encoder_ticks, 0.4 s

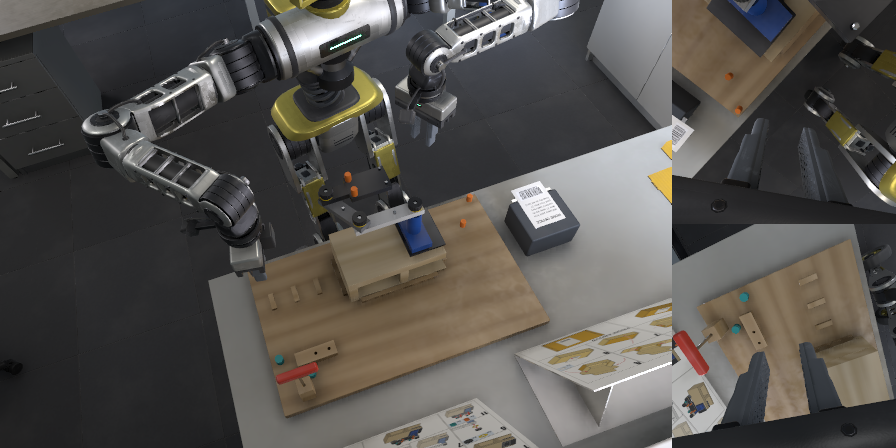R joints 121 66 -111 97 -77 96 139, 430 -366 301, 0 0 -100, -94 34 0, 28. L joints 107 28 -89 119 107 -90 20, 325 53 292, 0 -1 -100, -94 -33 0, 28. Torso joints 439. Base. Camera 914 -377 1109, -51 18 -84, 48 87 -10
3423,2803,783,3152,1167,3140,3628,28,3263,2363,1036,3397,3267,1022,2278,28,439,0,0,2048

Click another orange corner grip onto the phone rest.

3423,2802,783,3151,1167,3140,3628,28,3208,2390,987,3391,3189,1056,2280,28,439,0,0,2048
